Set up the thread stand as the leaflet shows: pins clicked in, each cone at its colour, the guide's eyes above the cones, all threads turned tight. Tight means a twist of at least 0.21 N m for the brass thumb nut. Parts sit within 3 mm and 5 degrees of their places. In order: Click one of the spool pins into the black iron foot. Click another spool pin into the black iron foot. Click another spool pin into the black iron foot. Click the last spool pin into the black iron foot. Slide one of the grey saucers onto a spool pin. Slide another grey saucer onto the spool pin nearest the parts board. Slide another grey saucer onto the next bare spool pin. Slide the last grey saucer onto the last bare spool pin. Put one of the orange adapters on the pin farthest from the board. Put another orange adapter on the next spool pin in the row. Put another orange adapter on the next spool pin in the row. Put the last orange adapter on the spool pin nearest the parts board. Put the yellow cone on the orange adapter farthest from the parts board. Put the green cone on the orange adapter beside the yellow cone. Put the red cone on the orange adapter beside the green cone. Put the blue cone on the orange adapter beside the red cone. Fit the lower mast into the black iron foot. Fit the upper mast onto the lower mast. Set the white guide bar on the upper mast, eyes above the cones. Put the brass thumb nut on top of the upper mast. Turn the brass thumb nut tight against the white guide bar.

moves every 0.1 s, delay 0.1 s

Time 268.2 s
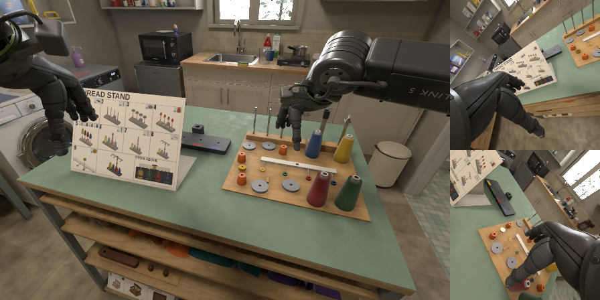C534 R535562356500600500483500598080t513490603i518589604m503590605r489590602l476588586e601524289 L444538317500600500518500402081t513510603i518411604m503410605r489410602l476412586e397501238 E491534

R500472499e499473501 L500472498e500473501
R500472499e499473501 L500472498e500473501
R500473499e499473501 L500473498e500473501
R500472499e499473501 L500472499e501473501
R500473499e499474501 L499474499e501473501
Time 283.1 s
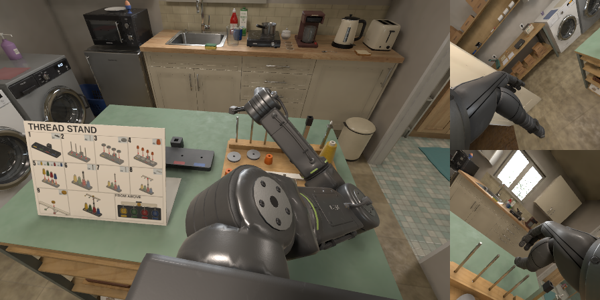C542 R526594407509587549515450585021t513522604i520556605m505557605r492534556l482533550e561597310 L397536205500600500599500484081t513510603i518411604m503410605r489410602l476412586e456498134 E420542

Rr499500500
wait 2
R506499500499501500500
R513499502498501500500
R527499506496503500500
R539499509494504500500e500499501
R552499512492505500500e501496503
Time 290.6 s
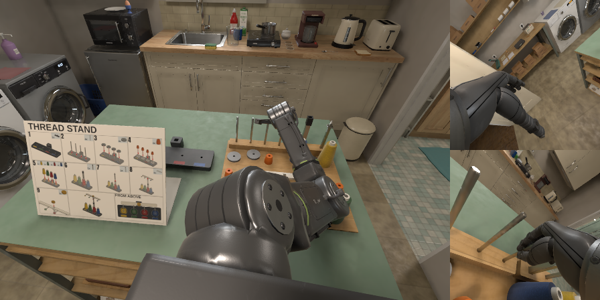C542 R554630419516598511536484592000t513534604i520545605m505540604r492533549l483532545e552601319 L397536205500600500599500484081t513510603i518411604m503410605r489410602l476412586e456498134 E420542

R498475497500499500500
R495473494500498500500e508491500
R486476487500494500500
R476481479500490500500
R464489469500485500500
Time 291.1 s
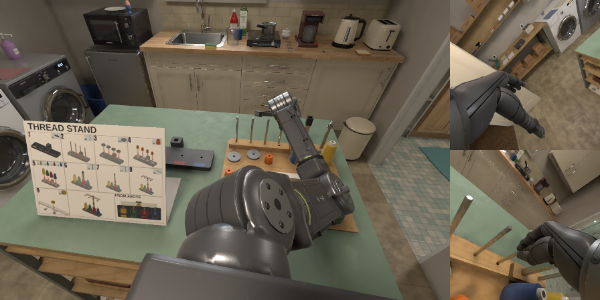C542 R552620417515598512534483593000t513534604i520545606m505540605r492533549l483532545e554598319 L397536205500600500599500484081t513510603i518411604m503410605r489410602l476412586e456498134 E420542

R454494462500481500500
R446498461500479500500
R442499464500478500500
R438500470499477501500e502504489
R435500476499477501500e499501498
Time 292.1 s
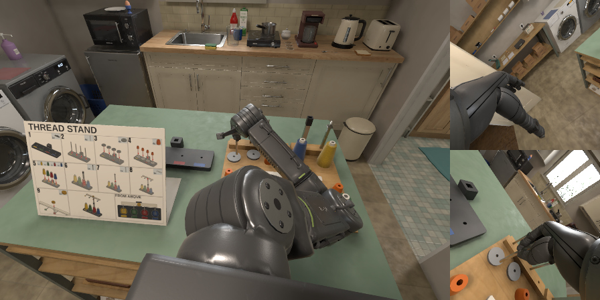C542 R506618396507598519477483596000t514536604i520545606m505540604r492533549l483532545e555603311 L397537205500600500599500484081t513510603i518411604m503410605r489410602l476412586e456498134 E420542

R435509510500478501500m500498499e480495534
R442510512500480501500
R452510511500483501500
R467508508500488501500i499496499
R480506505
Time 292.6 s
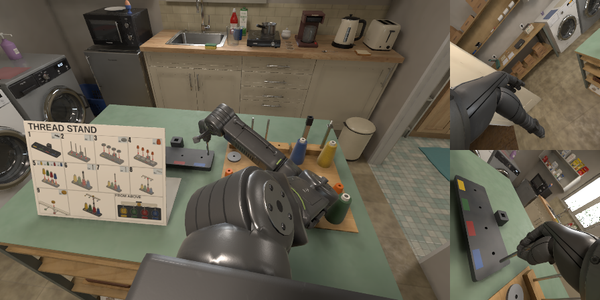C542 R480622399501598519449484585000t514536604i520545606m505540604r492533549l483532545e547601324 L397536205500600500599500484081t513510603i518411604m503410605r489410602l476412586e456498134 E420542

Rm500498499
R497500500501498501500
hold
hold
R501499499500500500500
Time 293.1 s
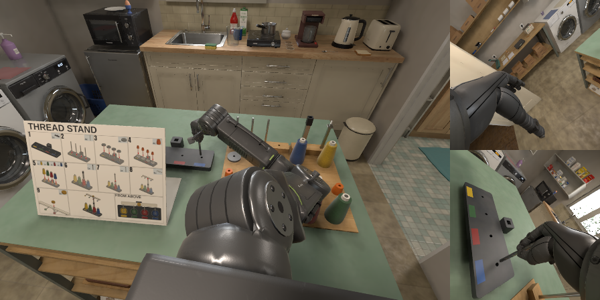C542 R474624401499598520444483581000t514536603i521546606m505540605r492533549l483532545e545601327 L397536205500600500599500484081t513510603i518411604m503410605r489410602l476412586e456498134 E420542

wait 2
R501500498
R501500497499500500500
R502500496
R503500496498500500500
R503500496498500499500
R503500497
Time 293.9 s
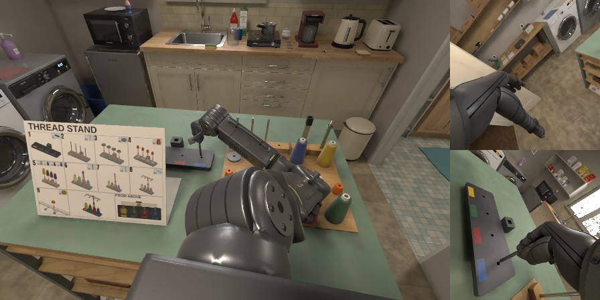C542 R475624400499598519444484581000t514536603i521546606m505540605r492533549l483532545e545601326 L397536205500600500599500484081t513510603i518411604m503410605r489410602l476412586e456498134 E420542

hold
hold
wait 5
R500500499
R500501499500500501500
R501503499
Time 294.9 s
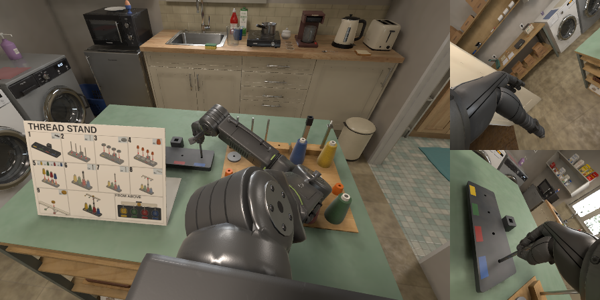C542 R475625399500599517444486582000t514536603i521546606m505540605r492533549l483532545e545600326 L397536205500600500599500484081t513510603i518411604m503410605r489410602l476412586e456498134 E420542

R501504499
R501504499
R501504499
R501503499
hold
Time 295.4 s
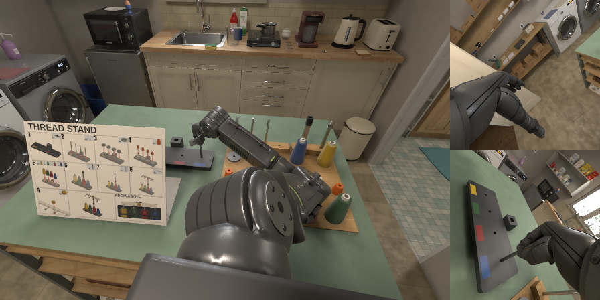C542 R475627400499599517444486582000t514536603i521546606m505540605r492533549l483532545e545601326 L397536205500600500599500484081t513510603i518411604m503410605r489410602l476412586e456498134 E420542

R500501499
R500501499
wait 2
R501503499
R501506499
R501510499
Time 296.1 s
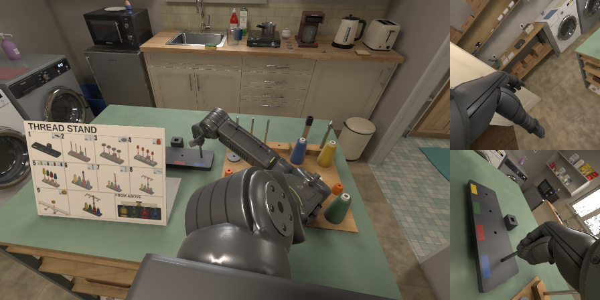C542 R475627400499598517444485581000t514537603i521546606m505540605r492533549l483532545e545602326 L397536205500600500599500484081t513510603i518411604m503410605r489410602l476412586e456498134 E420542

R501513500
R501513500
R501513500
R501512500
hold
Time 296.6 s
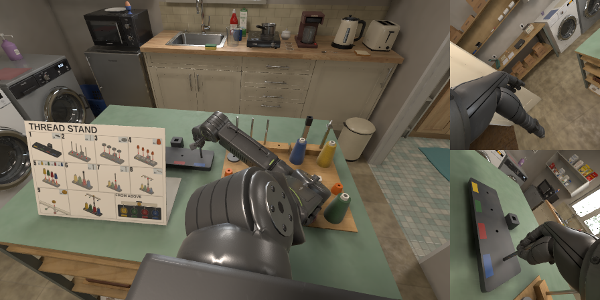C542 R475630400499598518444485581000t514537603i521545606m505540605r492533549l483532545e544603326 L397536205500600500599500484081t513510603i518411604m503410605r489410602l476412586e456498135 E420542

hold
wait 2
R501507500t500504498i499498499m500499499
R500505500t500499500i500499500m500499500
R500502500i500501500m500501500
R500498500t500498500i500502500m500502500
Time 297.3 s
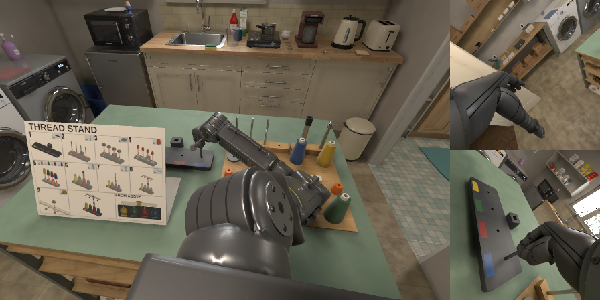C542 R475630400499598518444485581000t514536603i521546606m505541605r492533549l483532545e544603325 L397536205500600500599500484081t513510603i518411604m503410605r489410602l476412586e456498135 E420542

R501490499t500498500i500503500m500503500
R501481499t500497500i500503500m500504500
R501468499t499490501i500509500m500513501r500500502l500500501
R503460499t499489501i500512499m501517500l500500503
R510458501500501500500t499491501i499510498m501517500r500501504l500500502e505485509
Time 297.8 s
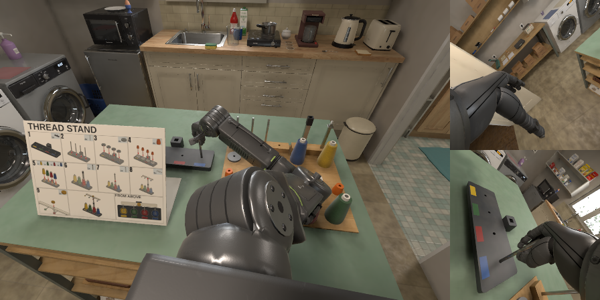C542 R475624399499599517444486582009t514530604i521553606m504550605r492533550l482532546e545601325 L397536205500600500599500484081t513510603i518411604m503410605r489410602l476412586e456498134 E420542

R520461504500503500500t499495500i499503499m501506500e508486505
R534470509500505500500i499498500m500499501r500500502l500500501e512489499
R546478513500507500500t500498500r500500502
R556485515501508500500i500498500m500497500l500500501
R561489516501508499500l500500501
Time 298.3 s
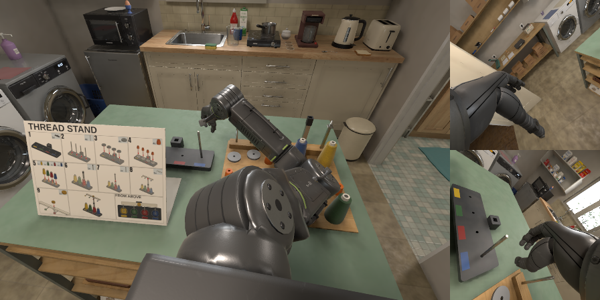C542 R487610403500599517449485585022t513523604i520558605m505558605r492533554l482532548e549596327 L397536205500600500599500484081t513510603i518411604m503410605r489410602l476412586e456498134 E420542

R563494517501508499500i500499500r500500501
R564496518501509499500l500500501
R563498518501509500500
R563499517501509500500l500501501
R563500517501509499500
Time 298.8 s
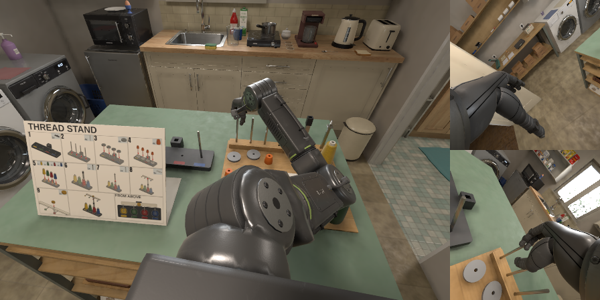C542 R513608411502598518460485590022t513522604i520557605m505557605r492533555l482532549e554595322 L397536205500600500599500484081t513510603i518411604m503410605r489410602l476412586e456498134 E420542

R563500517501509499500
R561502517501509499500
R558506516501509499500
R547516513501509499500
R536527510501509499500
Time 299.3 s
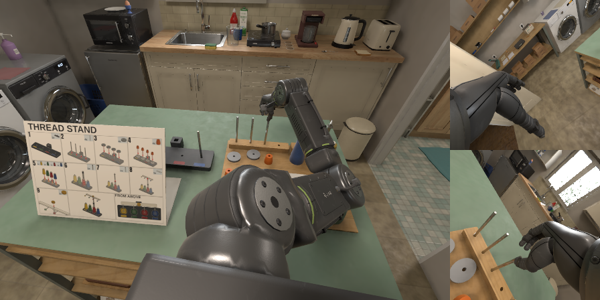C542 R538609419505598518471484594022t513522604i520557605m505557605r492533555l482533550e557593320 L397536205500600500599500484081t513510603i518411604m503410605r489410602l476412586e456498134 E420542

R521537505501508499500
R510541502501507499500
R503535500501505499500
R500525499
R500514499500502500500
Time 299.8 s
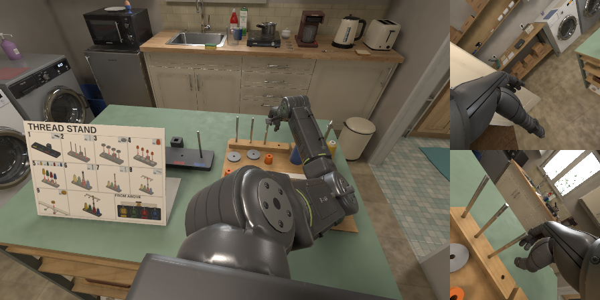C542 R546624421507598518481484597022t513522604i520557605m505557605r492533555l482533550e555597319 L397536205500600500599500484081t513510603i518411604m503410605r489410602l476412586e456498134 E420542

hold
hold
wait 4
R497500498
R494500498
R489502497
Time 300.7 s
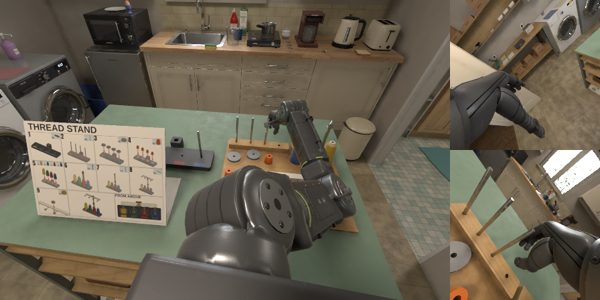C542 R546626421507598518482484597022t513522604i520557605m505557605r492533555l482533550e554598318 L397536205500600500599500484081t513510603i518411604m503410605r489410602l476412586e456498134 E420542

R485503497
R484506497
R486507497
R491507498
R496505499
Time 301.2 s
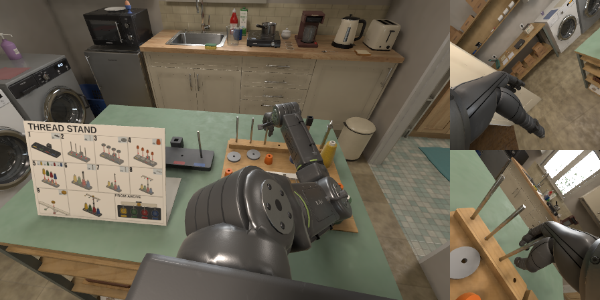C542 R540629421507598518482484597022t513522604i520557605m505557605r492533555l482533550e553601318 L397536205500600500599500484081t513510603i518411604m503410605r489410602l476412586e456498134 E420542

R499503499
hold
hold
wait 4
Rt500504500i500495500m500495500
hold
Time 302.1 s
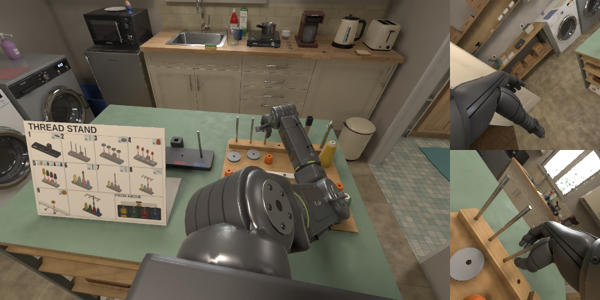C542 R539630420507598518482484597022t513522604i520557605m505557605r492533555l482533550e552601318 L397536205500600500599500484081t513510603i518411604m503410605r489410602l476412586e456498134 E420542

Rt500504500i500495500m500495500
Rt500504500i500495500m500495500
Ri500495500m500495500
Rt500504500i500495500m500495500
Rt500504500i500494500m500495500
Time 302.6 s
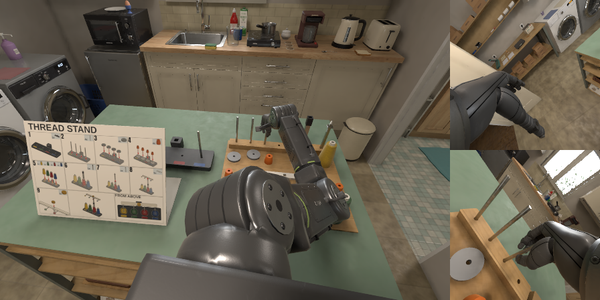C542 R539630420507598518482484597008t513528604i520549606m505549605r492533555l482533550e552601318 L397536205500600500599500484081t513510603i518411604m503410605r489410602l476412586e456498134 E420542

Rt500504500i500494500m500499500
Rt500504500
Rt500504500
Rt500502499i499497499m500496499
Rt500506497i498496498m499494497r500501499l501500499
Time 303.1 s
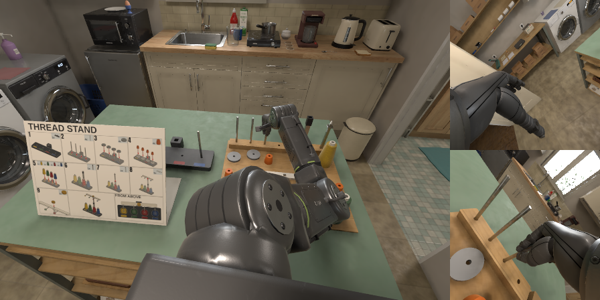C542 R539630420507598518482484597001t513532605i521543606m505548606r492533555l482533550e552601318 L397536205500600500599500484081t513510603i518411604m503410605r489410602l476412586e456498134 E420542

Rt501511495i498494497m499492496r500500497l501500498
hold
Ri499495498m500494497l501500498
Rr500500498l500500498
Rr500500498
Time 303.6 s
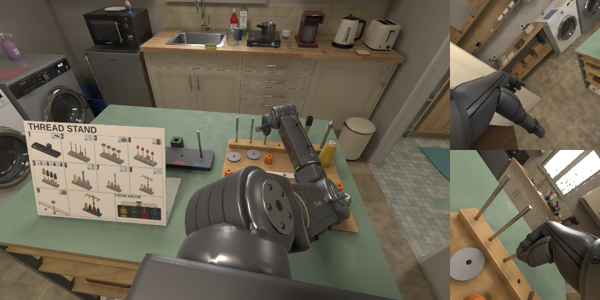C542 R539630420507598518482484597000t513533603i519539604m505546605r492533553l483533548e552601318 L397536205500600500599500484081t513510603i518411604m503410605r489410602l476412586e456498134 E420542

Rt501508498i499498500m500495498r500500498l500500498
Rt501506498m500496498r500500498
Ri499498499r500500498l500501498
Rl501499500
hold
hold
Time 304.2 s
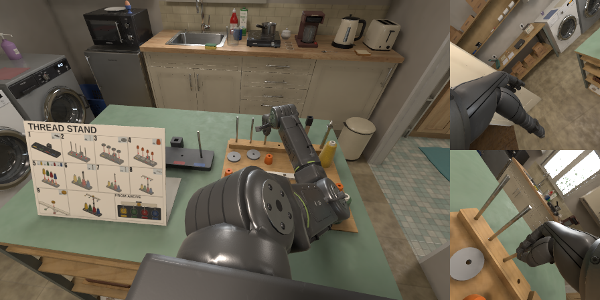C542 R539630420507598518482484597000t513533604i519539604m505546605r492533549l482533545e552601318 L397536205500600500599500484081t513510603i518411604m503410605r489410602l476412586e456498134 E420542

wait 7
R501497499
R501494499
R500487499e505494501
R500480500e506491502
R499475501
